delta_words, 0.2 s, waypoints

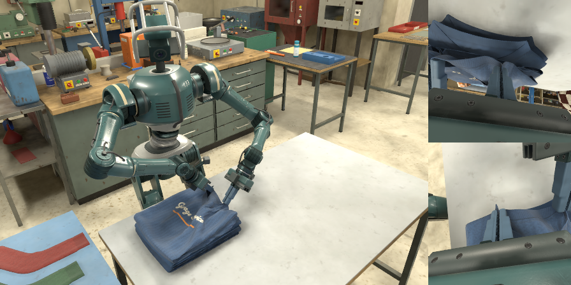R -54 842 1150, 50 79 37, 61 -1 -80, 3. L 15 845 1067, -54 72 -42, 61 0 -79, 3. Base. Camera 1724, -2 48 88, 100 4 0

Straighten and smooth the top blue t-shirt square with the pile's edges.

R down 1 tipaway 0 close 2 L right 6 up 14 tipnear 3 tipright 4 close 3 B500500500
